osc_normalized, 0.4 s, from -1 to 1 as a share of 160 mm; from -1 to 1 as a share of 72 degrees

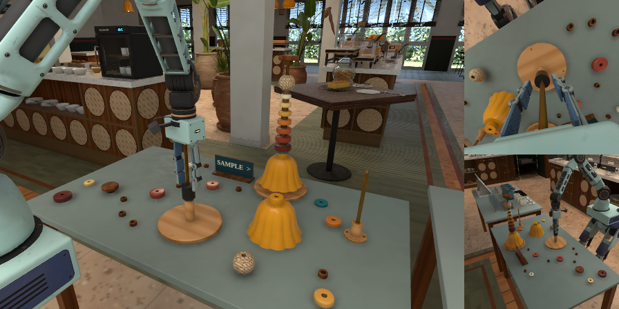R 482 -32 149, 0 0 -100, 21 98 0, 52. Base. Camera -106 -493 524, 81 44 -38, 48 -88 0

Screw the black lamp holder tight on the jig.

[0.001, 0.001, -0.005, -0.001, -0.001, 0.159, 0.60, 0.000, 0.000, 0.000]
